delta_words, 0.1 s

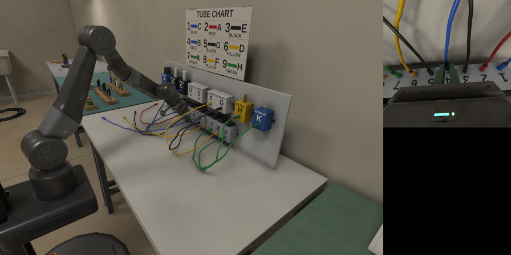R -12 488 1067, 46 82 33, -58 0 81, 11. Base. Camera 1422, 1 45 89, 100 -1 0

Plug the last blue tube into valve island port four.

R away 1 close 11 B500500500
